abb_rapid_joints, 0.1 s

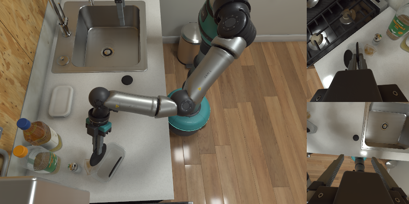R joints 123 4 -97 70 -57 97 -114, 396 63 421, 0 0 -100, 0 -100 0, 80. L joints 48 45 -31 70 21 -94 58, 503 487 172, 17 52 -84, 85 -51 -14, 6. Torso joints 415. Camera 323 687 984, -4 -43 -90, -100 4 2
T_ROB_R: MoveAbsJ [123.0,3.7,-97.2,70.2,-57.4,96.7,-113.7], vmax, fine, tool0;
T_ROB_R: g_MoveTo 80.0;
T_ROB_L: MoveAbsJ [48.1,44.7,-30.5,70.4,20.9,-94.1,58.1], vmax, fine, tool0;
T_ROB_L: g_MoveTo 6.2;
Set_torso [414.6];

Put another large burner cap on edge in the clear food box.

T_ROB_L: MoveAbsJ [46.7,44.3,-30.5,69.9,20.4,-92.5,58.9], vmax, fine, tool0;
T_ROB_L: g_MoveTo 0.0;
